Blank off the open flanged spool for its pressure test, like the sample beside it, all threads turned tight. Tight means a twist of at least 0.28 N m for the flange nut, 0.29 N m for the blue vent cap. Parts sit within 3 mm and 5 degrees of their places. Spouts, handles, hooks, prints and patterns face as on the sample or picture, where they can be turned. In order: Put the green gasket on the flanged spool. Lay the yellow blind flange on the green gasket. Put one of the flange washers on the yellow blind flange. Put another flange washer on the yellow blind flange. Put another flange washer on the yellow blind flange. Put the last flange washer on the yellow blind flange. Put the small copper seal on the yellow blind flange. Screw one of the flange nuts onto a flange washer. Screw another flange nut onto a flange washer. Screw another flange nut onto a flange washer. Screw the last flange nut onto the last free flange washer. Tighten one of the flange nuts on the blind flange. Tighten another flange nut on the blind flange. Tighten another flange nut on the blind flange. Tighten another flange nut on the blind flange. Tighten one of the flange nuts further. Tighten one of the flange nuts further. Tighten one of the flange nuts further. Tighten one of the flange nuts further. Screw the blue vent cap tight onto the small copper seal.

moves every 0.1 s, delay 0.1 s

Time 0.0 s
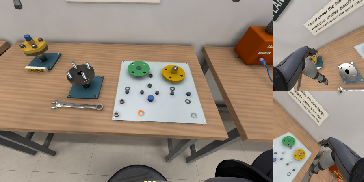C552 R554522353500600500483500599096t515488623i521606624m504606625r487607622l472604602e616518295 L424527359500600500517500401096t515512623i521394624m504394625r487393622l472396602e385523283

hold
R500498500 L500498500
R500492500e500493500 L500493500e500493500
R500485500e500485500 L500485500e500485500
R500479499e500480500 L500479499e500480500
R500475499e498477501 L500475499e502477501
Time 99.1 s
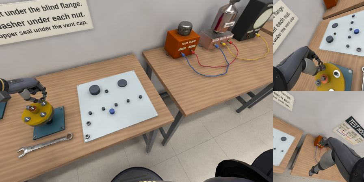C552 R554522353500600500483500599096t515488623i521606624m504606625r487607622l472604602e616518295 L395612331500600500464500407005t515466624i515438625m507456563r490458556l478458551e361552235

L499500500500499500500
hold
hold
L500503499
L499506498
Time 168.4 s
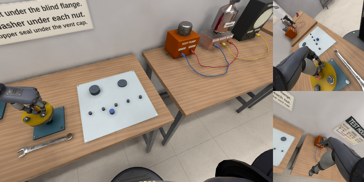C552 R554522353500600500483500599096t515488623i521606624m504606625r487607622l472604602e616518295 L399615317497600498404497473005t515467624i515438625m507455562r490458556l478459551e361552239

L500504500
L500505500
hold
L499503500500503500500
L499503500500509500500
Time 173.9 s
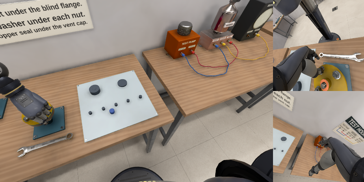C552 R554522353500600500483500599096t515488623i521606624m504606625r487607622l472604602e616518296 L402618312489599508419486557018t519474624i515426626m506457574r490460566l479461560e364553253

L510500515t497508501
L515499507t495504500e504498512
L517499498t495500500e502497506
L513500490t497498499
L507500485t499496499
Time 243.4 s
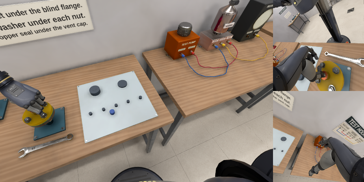C552 R554524353500600500483500599096t515488623i521606624m504606625r487607622l472604602e616519295 L398613316499600500407500537013t517473607i517433608m506457574r490460566l479461559e364549254

L498499499501482499500
L497499499501481500500
L497499498500481500500
L497499498500482500500
L497499499500482500500
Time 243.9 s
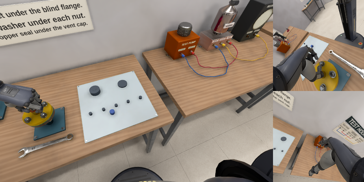C552 R554524353500600500483500599096t515488623i521606624m504606625r487607622l472604602e616519295 L397613315500600500400500501013t517473607i517433608m506457574r490460566l479461559e362549243

L497499499500482500500
L497499499500482500500
L498499499500482500500
L498500498500482500500
L497500498500481500500
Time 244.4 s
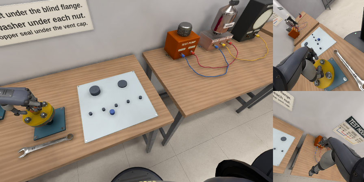C552 R554524353500600500483500599096t515488623i521606624m504606625r487607622l472604602e616519295 L395612315500600500406500467013t517473607i517433608m506457574r490460566l479461559e361550234

L497500499500481500500
L497500499501482500500
L497500499501482500500
L497499499500482500500
L498499498500482500500
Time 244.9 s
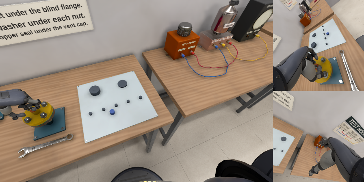C552 R554524353500600500483500599096t515488623i521606624m504606625r487607622l472604602e616519295 L394612314500600500423500436013t517473607i517433608m506457574r490460566l479461559e361550224

L498500498500482500500
L497500499500481500500e502503487
L497500499500481500500
L497501499500482500500
L497501499500482500500
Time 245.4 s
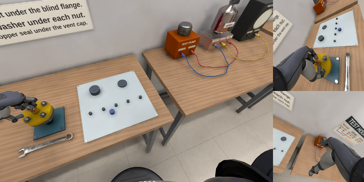C552 R554523353500600500483500599096t515488623i521606624m504606625r487607622l472604602e616519295 L392611313500600500450500413013t517473607i517433608m506457574r490460566l479461559e362550217

L498501499500481500500
L498501499500481500500
Re500499500 L497501499500482500500e501504495
L497501499500482500500
L498500499500481500500
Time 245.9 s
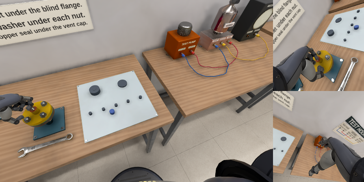C552 R554523353500600500483500599096t515488623i521606624m504606625r487607622l472604602e616519295 L390612313500600500483500401013t517473607i517433608m506457574r490460566l479461559e363551213

L498502498500481500500
L498501499500481500500
L498502499500481500500
L498502500500482500500
L498502499500482500500
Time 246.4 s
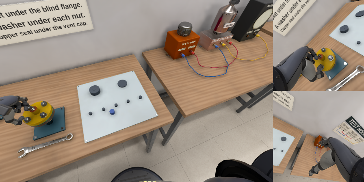C552 R554523353500600500483500599096t515488623i521606624m504606625r487607622l472604602e616519295 L389613312500600500519500402013t517473607i517433608m506457574r490460566l479461559e362551214

L498501499500481500500
L498502499500481500500
L498502499500482500500
L498502499499482500500
L498502500499482500500
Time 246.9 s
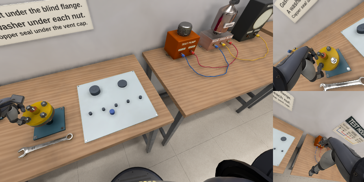C552 R554523353500600500483500599096t515488623i521606624m504606625r487607622l472604602e616519295 L388614312500600501552500415013t517473607i517433608m506457574r490460566l479461559e361551220

L499503500500481500500
L499503499500481500500
L498502499500482500500
L498502499500482500500
L499503500500482500500
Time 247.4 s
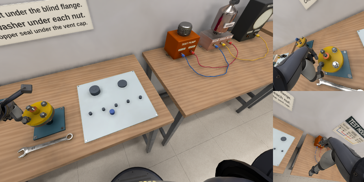C552 R554523353500600500483500599096t515488623i521606624m504606625r487607622l472604602e616519295 L387615311500600500579500438013t517473607i517433608m506457574r490460566l479461559e361550230

L500503500499486500500
L500501500499493500500
hold
hold
L500501499500493500500e500497509
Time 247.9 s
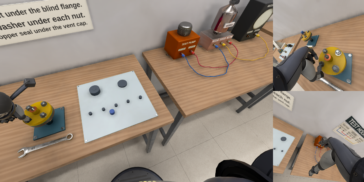C552 R554523353500600500483500599096t515488623i521606624m504606625r487607622l472604602e616519295 L387616311500600500590500456013t517473607i517433608m506457574r490460566l479461559e361550237

L499503500500485500500
L499503500500482500500
L499503500500481500500
L499503500500481500500
L499503499500482500500
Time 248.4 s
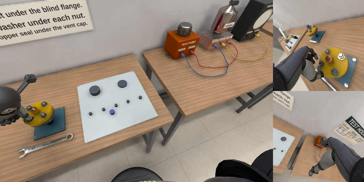C552 R554524353500600500483500599096t515488623i521606624m504606625r487607622l472604602e616519295 L386618311500600500598500480013t517473607i517433608m506457574r490460566l479461559e362550244

L500503499500482500500e503498519
L500503500499481500500
L500502501499481500500
L500503500500482500500
L500503499500482500500
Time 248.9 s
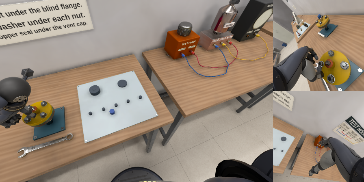C552 R554523353500600500483500599096t515488623i521606624m504606625r487607622l472604602e616519295 L386619311500600500599500516013t517473607i517433608m506457574r490460566l479461559e364550254

L500503499500483500500
L500506500500490500500
L500509500500497500500
L500507500
L500504500
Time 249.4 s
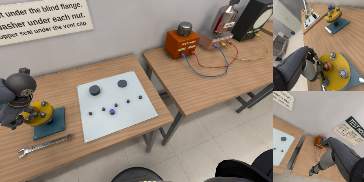C552 R554523353500600500483500599096t515488623i521606624m504606625r487607622l472604602e616519295 L386622311500600500592500538013t517473607i517433608m506457574r490460566l479461559e366552258

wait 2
L500500500
hold
Lt500496500i500504500
Lt500495500i500505500
Li500505500
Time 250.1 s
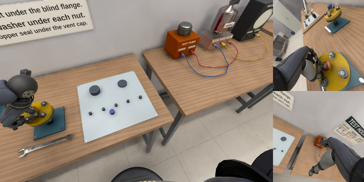C552 R554523353500600500483500599096t515488623i521606624m504606625r487607622l472604602e616519295 L386623311500600500592500538010t517471607i517435608m506457574r490460566l479461559e366552258

Lt500499500i501505500
Lt501499498i501504498r500500499
Lt501490494i502511493m500500498r500500497l500500498
Lt502482490i504517488m500500497
Lt502480490i504518489m500500497r500500497l501500497
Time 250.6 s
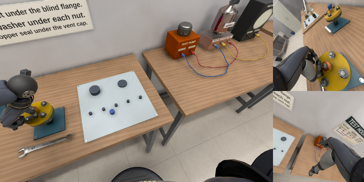C552 R554523353500600500483500599096t515488623i521606624m504606625r487607622l472604602e616519295 L386623311500600500592500538007t517469606i518438607m506457573r490460564l479461558e366552259

Lt503479489i504520488m500500497r500500497
Lt504482491i504517491m500500497l501499498
Lm500500497r500500497l500500498
L500500500500503500500m500500497l500500498
L500500500500507500500m500500497r500500497l500500498
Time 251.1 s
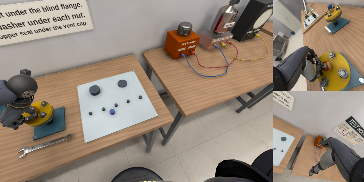C552 R554523353500600500483500599096t515488623i521606624m504606625r487607622l472604602e616519295 L386623311500600500593500538006t516469606i518439608m506457568r491460560l479460555e366552258

L500500500500513500500
L499500500500517500500m500500497r499499498l500499498
L499500500500519500500
L499500500500518500500
L500500500500514500500t504481489i504518489m500499499r500499499l500499499e497497490
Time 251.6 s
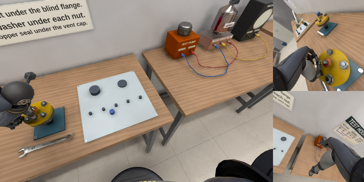C552 R554523353500600500483500599096t515488623i521606624m504606625r487607622l472604602e616519295 L386623311500600500599500510006t516469607i518439608m506457564r490460557l479459552e364552254

L500500500500510501500
L500500500500508500500
L499500500500508500500t504479488i504519488m500499500r500498499
L499500501500508500500
L500500501500508500500
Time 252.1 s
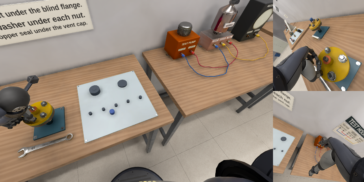C552 R554523353500600500483500599096t515488623i521606624m504606625r487607622l472604602e616519295 L385623311500600500600500491007t517469607i518439608m506455563r490458556l478458551e363551249

L499500501500508500500
L499500501500508500500
L500500501500508500500
L499500501500508500500
L499500501500508500500
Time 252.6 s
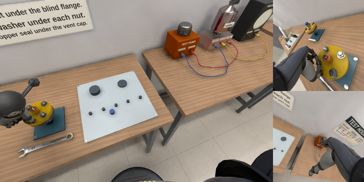C552 R554523353500600500483500599096t515488623i521606624m504606625r487607622l472604602e616519295 L385623311500600500597500476007t517469607i518439608m506455563r490457556l478458551e362551245

L500500501501508500500
L500500501501508500500
L499500501500509500500
L500500502500509500500
L500500502500508500500
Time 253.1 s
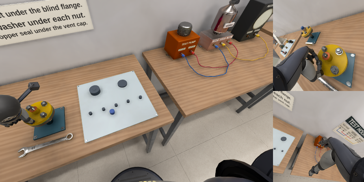C552 R554523353500600500483500599096t515488623i521606624m504606625r487607622l472604602e616519295 L385623311500600500592500462007t519469607i518438608m506455563r490457556l478458551e361551240

L500501502500506500500
L500501502500505500500
hold
hold
Lt501483491i503516491
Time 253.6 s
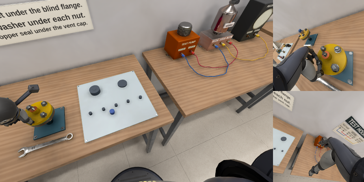C552 R554523353500600500483500599096t515488623i521606624m504606625r487607622l472604602e616519295 L385623311500600500589500454007t519469607i518438608m506455563r490457556l478458551e361551238

Lt500494497i501506497
Lt500501500i499500500
Lt500502500i497498500
Lt500504500i499496500
L500500500t500505501i499496500
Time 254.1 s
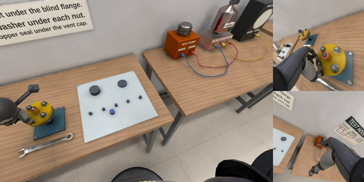C552 R554523353500600500483500599096t515488623i521606624m504606625r487607622l472604602e616519295 L385623311500600500589500454010t519471607i518437609m506455563r490457556l478458551e361551237

Lt500503500i499496499m500500501r500500501l500500501
Lt499500499i499498499m500501505r500500503l500500503
Lm500500506r500501503l500501503
Lm500500506r500502506l501502505
L500499500t499500500m500500506r500501504l500501503
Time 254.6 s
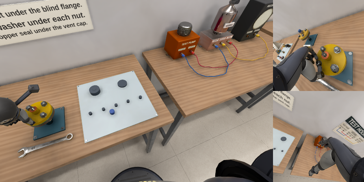C552 R554523353500600500483500599096t515488623i521606624m504606625r487607622l472604602e616519295 L385623311500600500589500454014t518474606i517433608m506456568r490458559l478459554e361551237

L500495500m500501505r500500504l500500503
L500491500500501500500r500500502l500500502
L501488500500506500500r500500502
L501487500499511501500r500500502
L502488500499515501500r500500502l500500501
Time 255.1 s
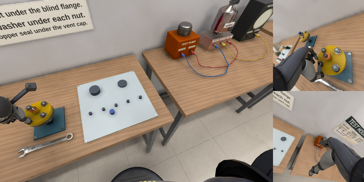C552 R554523353500600500483500599096t515488623i521606624m504606625r487607622l472604602e616519295 L385619311500600500586500449014t517474606i517432608m506456574r490459564l478460558e361551235

L503489501499518500500r500501501
L503490502499518501500r500501501
L505491503500518501500l501501501
L507493503500518501500
L507494503499517501500
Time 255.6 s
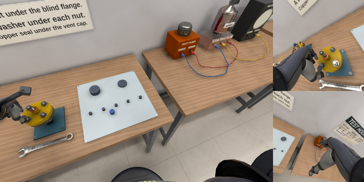C552 R554523353500600500483500599096t515488623i521606624m504606625r487607622l472604602e616519295 L388614312498600498564500423014t517474606i517432608m506456574r490460566l479461559e361550227

L508495504499517501500
L508497504499518501500
L509499504500518500500
L509500504500517500500
L509502504500517501500
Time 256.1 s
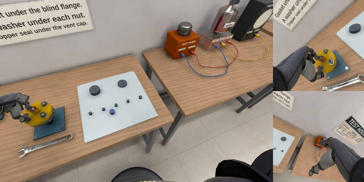C552 R554523353500600500483500599096t515488623i521606624m504606625r487607622l472604602e616519295 L392612314495600498535500406014t517474606i517432608m506456574r490460566l479461560e361550223

L509504504500518501500
L509505504500518501500
L507506503500518501500
L507507503500518501500
L506508503500517501500
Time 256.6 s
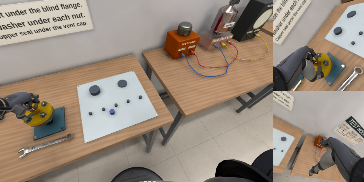C552 R554523353500600500483500599096t515488623i521606624m504606625r487607622l472604602e616519295 L397614317492600500501500400014t517474606i517432608m506456574r490460566l479461560e361551223

L505509502500517501500
L505509501500518501500
L503509501501518501500
L502510500501517501500
L501510500500510501500
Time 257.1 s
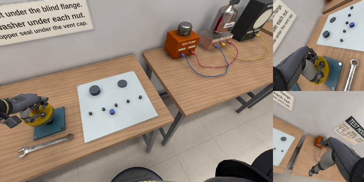C552 R554523353500600500483500599096t515488623i521606624m504606625r487607622l472604602e616519295 L399619318491600503468500405014t517474606i517432608m506456574r490460566l479461560e361551224

L500509500
L500507500
L500504500
L500502500
hold
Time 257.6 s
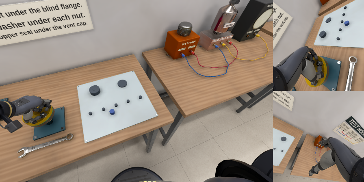C552 R554523353500600500483500599096t515488623i521606624m504606625r487607622l472604602e616519295 L399623318490599504462500407014t517474606i517432608m506456574r490460566l479461560e361551225

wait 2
Lt500495500i501505500
hold
Li500505500
Lt500502500i500505500
Li501505500
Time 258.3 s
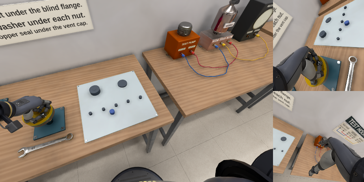C552 R554523353500600500483500599096t515488623i521606624m504606625r487607622l472604602e616519295 L399623318490599504462500407009t517471607i518437608m506456574r490460566l479461560e361551225

Li501505500
L500500500t500497498i500503498
Lt501489495i501509494m500500498r500500497l500500498
Lt502483492i503514490m500500497
Lt502482492i504516490m500500497r500500497l501500497
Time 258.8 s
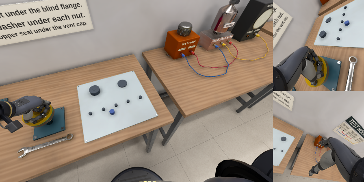C552 R554523353500600500483500599096t515488623i521606624m504606625r487607622l472604602e616519295 L399623318490599504462500407007t517471606i518441608m506456573r490460566l479461559e361551225

Lt502482491i504519488m500500497r500500497
Lm500500497l501499497
L500500500500502500500m500500497r500500497
L501501500500505500500m500500497r500500497l500500498
L501501501500510500500m500500497l500500498
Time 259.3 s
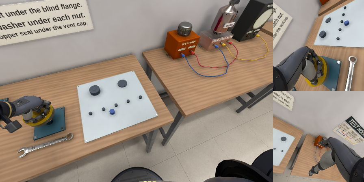C552 R554523353500600500483500599096t515488623i521606624m504606625r487607622l472604602e616519295 L399623318490599504461500408006t518469607i518440609m506456568r491460561l480460555e361551225

L501501501500515500500m500500497r499500497l500500498
L501501501500516500500
L501501501500512500500t500483490m500499498r500499498l500499498
L501501500500509500500
L501501500500508500500
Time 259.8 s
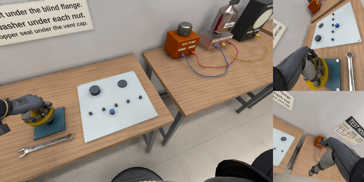C552 R554523353500600500483500599096t515488623i521606624m504606625r487607622l472604602e616519295 L399623318491599506442500419006t519469607i518440609m506456564r490460557l479460552e361551226

L501501500500508500500m500499499r499498499l500499499
L501501500500509500500
L501501501500509500500
L501501501500508500500
L501501500500508500500
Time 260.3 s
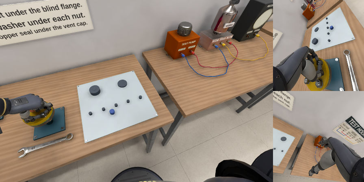C552 R554523353500600500483500599096t515488623i521606624m504606625r487607622l472604602e616519295 L399623318492599507430500429007t519469607i518440609m506455563r490458556l478458551e361552227

L501501500500509500500
L502501500500509500500
L502501500500508500500
L502501500500508500500
L502501500500509500500
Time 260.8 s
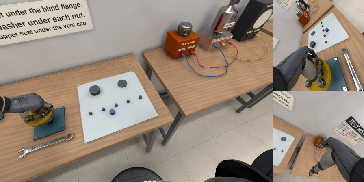C552 R554523353500600500483500599096t515488623i521606624m504606625r487607622l472604602e616519295 L399623318493599509420500440007t520469607i518440609m506454563r490458556l478458551e361552229

L502501500499509500500t497483490i504520486r500499500
L502501500499509500500
L502501500500509500500
L502501500500509500500
L502501500500508500500
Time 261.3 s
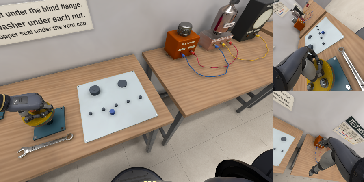C552 R554523353500600500483500599096t515488623i521606624m504606625r487607622l472604602e616519295 L399623318495599510412500453007t521469607i518440609m506454563r490457556l478458551e361552232

L501501500500506500500
L501501500499504500500
hold
L501501500500501500500
hold
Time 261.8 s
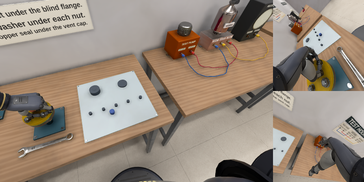C552 R554523353500600500483500599096t515488623i521606624m504606625r487607622l472604602e616519295 L400623318496599509408500461007t519469607i519440609m506454563r490457556l478458551e361552234

hold
hold
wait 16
Lt497483490
hold
hold
